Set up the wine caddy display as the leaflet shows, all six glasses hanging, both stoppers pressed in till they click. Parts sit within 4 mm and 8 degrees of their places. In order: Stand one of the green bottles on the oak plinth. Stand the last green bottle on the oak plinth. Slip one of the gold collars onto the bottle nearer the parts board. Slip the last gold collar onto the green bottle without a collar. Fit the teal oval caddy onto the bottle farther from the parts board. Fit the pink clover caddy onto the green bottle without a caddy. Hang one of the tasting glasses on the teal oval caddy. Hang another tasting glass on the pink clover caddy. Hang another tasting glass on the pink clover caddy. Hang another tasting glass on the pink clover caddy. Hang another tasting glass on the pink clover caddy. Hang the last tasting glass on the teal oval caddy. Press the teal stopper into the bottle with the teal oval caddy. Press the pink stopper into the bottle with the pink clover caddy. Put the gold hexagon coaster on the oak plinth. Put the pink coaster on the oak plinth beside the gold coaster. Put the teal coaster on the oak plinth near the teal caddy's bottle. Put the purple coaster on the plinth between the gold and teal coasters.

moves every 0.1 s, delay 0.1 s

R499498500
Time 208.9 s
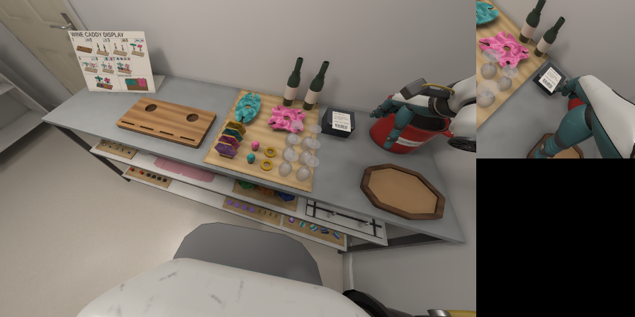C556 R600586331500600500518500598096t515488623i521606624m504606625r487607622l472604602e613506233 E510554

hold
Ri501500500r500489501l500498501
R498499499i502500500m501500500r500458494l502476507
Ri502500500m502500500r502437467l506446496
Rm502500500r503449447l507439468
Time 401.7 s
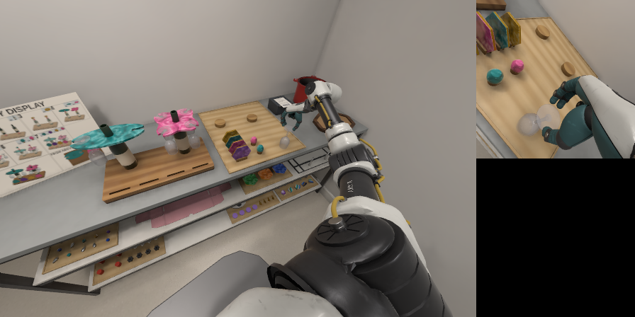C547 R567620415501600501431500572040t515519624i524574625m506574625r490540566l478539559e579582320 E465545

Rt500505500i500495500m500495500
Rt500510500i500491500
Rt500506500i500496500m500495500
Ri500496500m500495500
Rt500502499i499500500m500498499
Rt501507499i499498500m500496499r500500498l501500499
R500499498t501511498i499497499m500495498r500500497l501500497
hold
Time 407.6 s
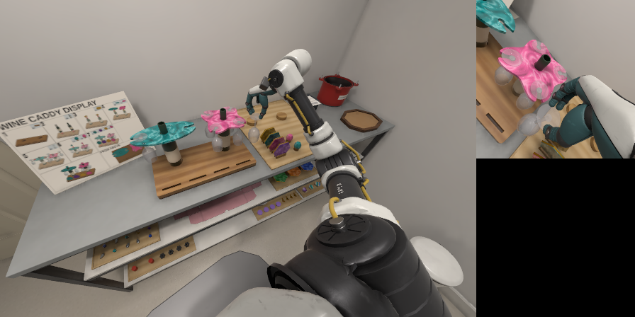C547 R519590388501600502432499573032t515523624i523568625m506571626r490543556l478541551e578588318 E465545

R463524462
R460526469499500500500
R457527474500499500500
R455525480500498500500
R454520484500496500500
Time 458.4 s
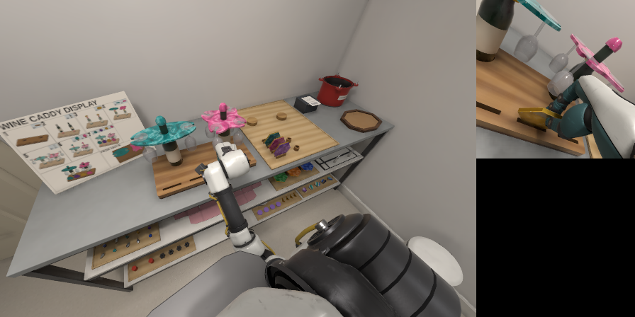C547 R487629365493595530474470592003t515536625i524552626m507555625r490543556l478541551e520634267 E465545

hold
hold
hold
R499494501500499500500
R499491503
R499492503
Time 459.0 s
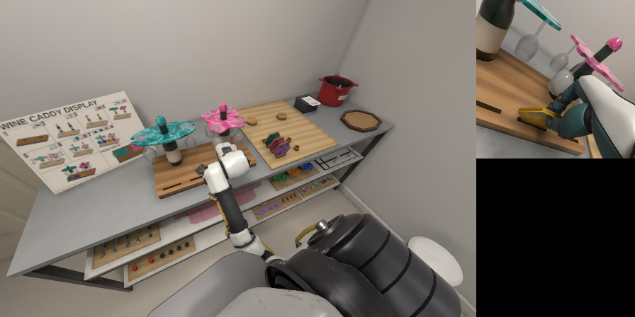C547 R487628365493595530473470591003t515536625i524552626m507555625r490543556l478541551e521634268 E465545

hold
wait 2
R499498499
R499499500
R499499501
R499499502
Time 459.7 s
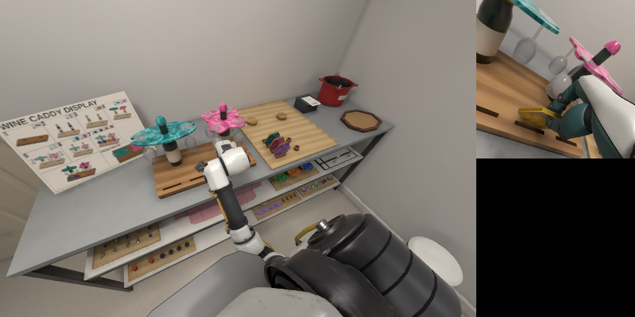C547 R487627366493595530473470591003t515536625i524552626m507555625r490543556l478541551e520634269 E465545

R499499501
R499500500
hold
R500500499
hold
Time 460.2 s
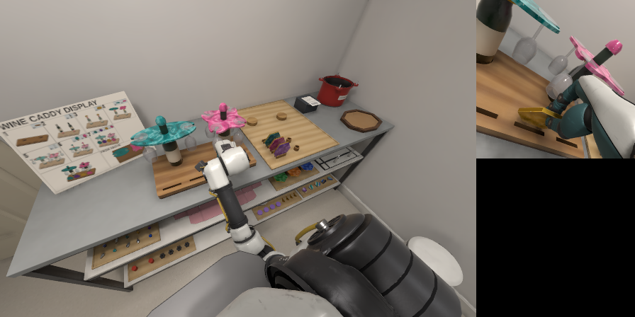C547 R487628367493595530473470591003t515536625i524552626m507555625r490543556l478541551e521634270 E465545

R500500498
hold
R499499499
R499499499
R499500499t506523491
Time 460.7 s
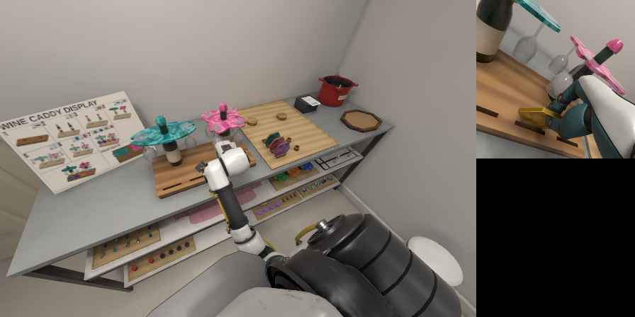C547 R487628367493595530473470591003t516536625i524552626m507555625r490543556l478541551e521634269 E465545

hold
hold
R500500499
hold
R499498499
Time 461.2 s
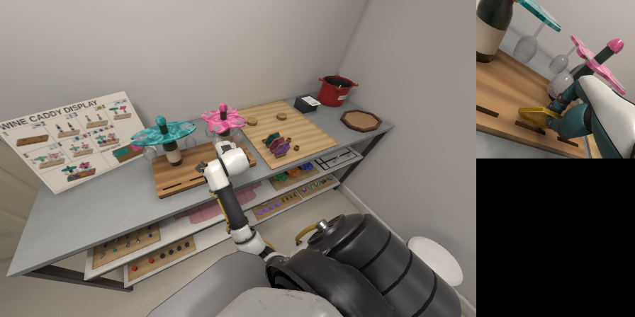C547 R487629367493595530473470591003t515536625i524552626m507555625r490543556l478541551e521634269 E465545

R499498499
hold
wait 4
R500498498
R500497497
R500497496
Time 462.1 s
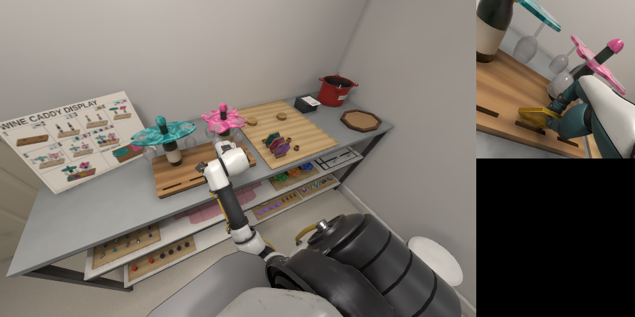C547 R487629367493595530473470591003t515536625i524552626m507555625r490543556l478541551e521634269 E465545

R501498494500499499500
R502499493500498499500
R502500493
R501500494
R500500496
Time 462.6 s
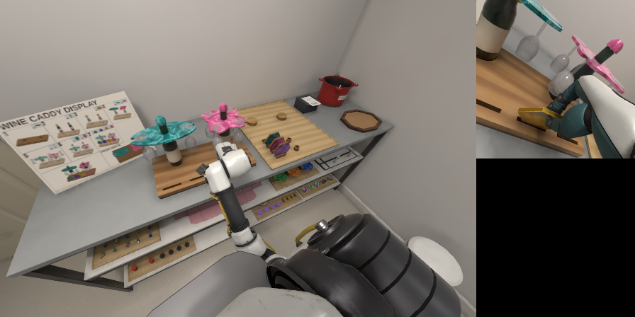C547 R488629364494595529471470591003t515536625i524552626m507555625r490543556l478541551e522634267 E465545

hold
hold
hold
hold
R499495500
R499492501
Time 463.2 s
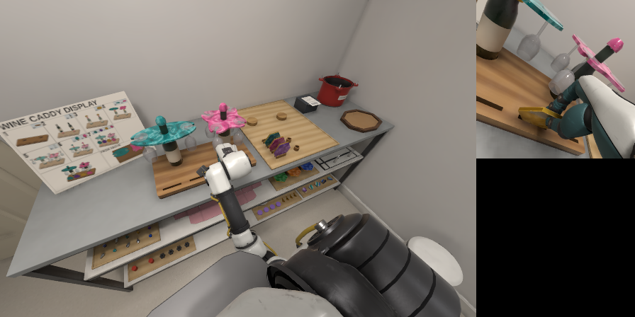C547 R488629364493595529471470591003t515536625i524552626m507555625r490543556l478541551e522634266 E465545

R498491504
R498494505501500500500
hold
hold
hold
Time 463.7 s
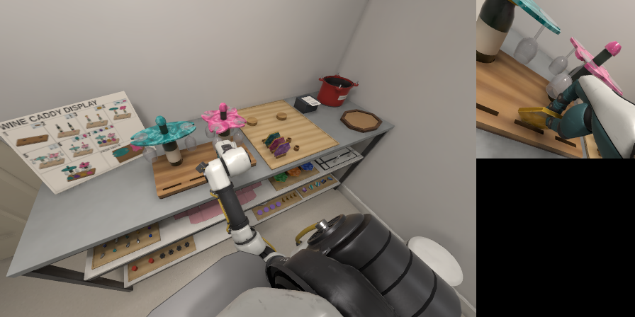C547 R488627366493595530471469591003t515536625i524552626m507555625r490543556l478541551e521634269 E465545

hold
R499498500
R499499501
R499499501
R499499501
R499499500
R499500500
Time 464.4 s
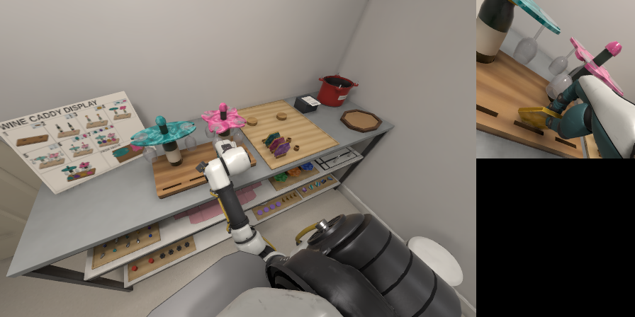C547 R487627367493595530471469591003t515536625i524553626m507555625r490543556l478541551e521634270 E465545

hold
R500500499
hold
hold
R499499499
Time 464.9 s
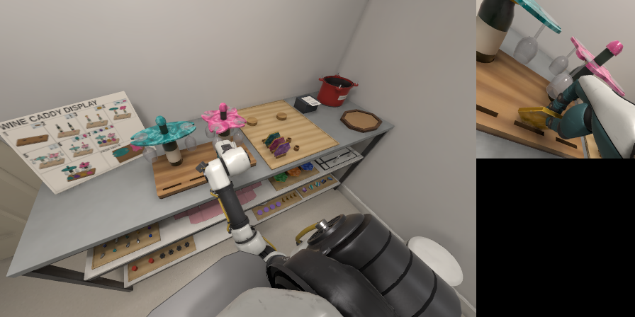C547 R487628367493595530471469591003t515536625i524553626m507555625r490543556l478541551e522634269 E465545

R499500499
Ri497492496m499494497
R500500498
hold
R500500499
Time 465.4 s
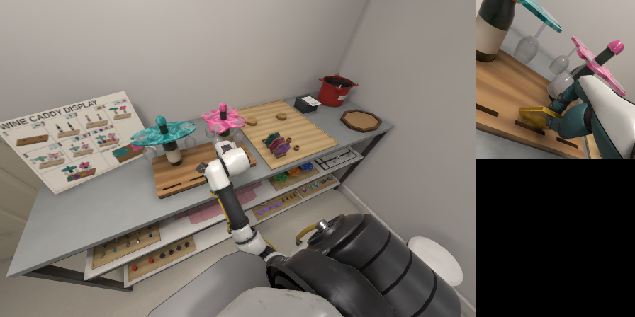C547 R487629367493595530471469591003t515536625i523553626m506555625r490543556l478541551e522634269 E465545

R499500499
R499498499
hold
hold
hold
hold
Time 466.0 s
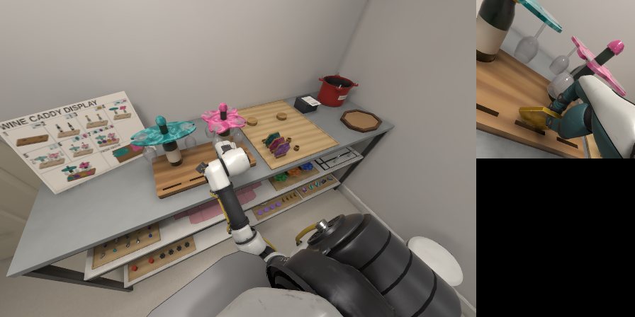C547 R487629367493595530471469591003t515536625i523553626m506555625r490543556l478541551e522634269 E465545

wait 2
R500498498
Ri499493497m499495498
R501498496
R501498495501499500500
R501499495
R501500494501499500500
R502500494
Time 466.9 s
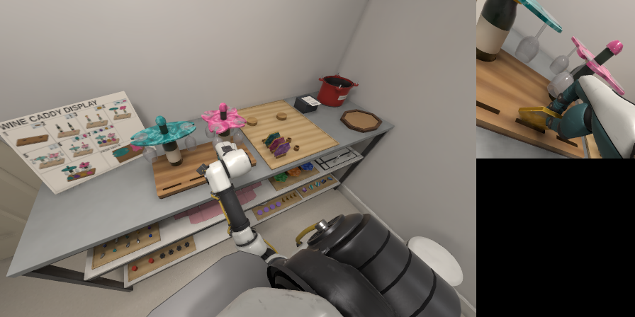C547 R488629365493595531470469590003t515536625i524553626m506555625r490543556l478541551e522634268 E465545

R501500495500500500500
R499500499497500499500
R498500503494500498500
R497500506493500497500
R497500507493501497500
